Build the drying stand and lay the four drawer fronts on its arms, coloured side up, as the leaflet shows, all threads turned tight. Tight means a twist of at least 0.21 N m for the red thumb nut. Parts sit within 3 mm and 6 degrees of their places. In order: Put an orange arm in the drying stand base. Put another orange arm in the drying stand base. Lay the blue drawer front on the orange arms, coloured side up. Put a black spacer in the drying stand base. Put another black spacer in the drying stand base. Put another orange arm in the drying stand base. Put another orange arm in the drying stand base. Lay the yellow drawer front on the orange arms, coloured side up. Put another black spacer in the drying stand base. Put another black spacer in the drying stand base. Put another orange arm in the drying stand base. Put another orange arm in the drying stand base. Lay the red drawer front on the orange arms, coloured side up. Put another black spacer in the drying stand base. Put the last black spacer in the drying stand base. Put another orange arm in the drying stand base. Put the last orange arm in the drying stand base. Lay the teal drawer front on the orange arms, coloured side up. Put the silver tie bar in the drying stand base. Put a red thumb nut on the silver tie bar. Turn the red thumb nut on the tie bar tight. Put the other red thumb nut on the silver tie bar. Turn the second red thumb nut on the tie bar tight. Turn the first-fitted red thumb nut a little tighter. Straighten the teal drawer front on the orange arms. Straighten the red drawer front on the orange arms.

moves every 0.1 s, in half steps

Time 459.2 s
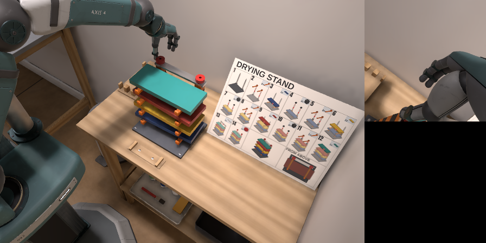C553 R484656446499600500562501579054t527508625i524577625m507577625e420571356

R535502484500506500500t496516499
R524502472501504498500t489513499
R510502463501504498500t486504500
R490502465t489497501
R474502477500498500500t490492501
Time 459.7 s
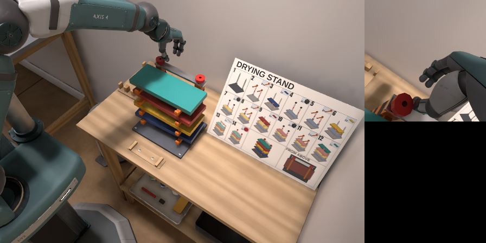C553 R488656439500600500565500576032t514530623i524577625m507577625e420569353

R465504491500496500500t493489501
R464502501500494500500t497487502
R474502502t503487502
R486500504t507491502
Rt509495501
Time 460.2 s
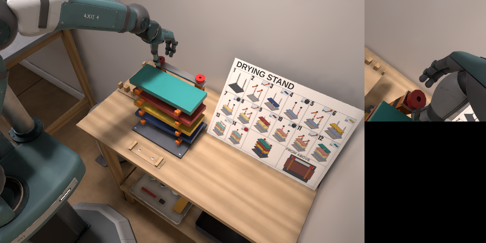C553 R482656439500600500562500578049t508513624i524577625m507577625e417567351

Rt510498501
R502500501t509501500
R502500501t506503500
R497500510500498500500t504504500
R490498524499496502500t502505500
